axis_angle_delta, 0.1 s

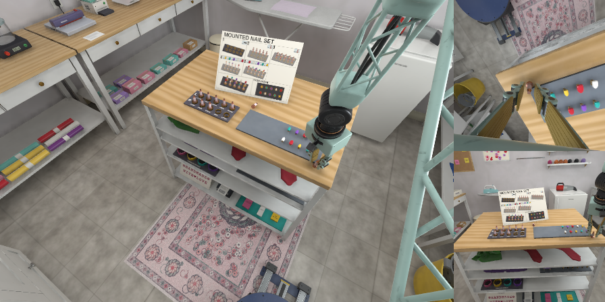R 666 181 43, 21 -12 -97, 50 87 0, 30. Camera 44 248 777, 52 31 -80, 51 -86 0

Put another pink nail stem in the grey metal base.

rotation: 0.81 -0.45 -0.36 0.1; gripper: 0.0
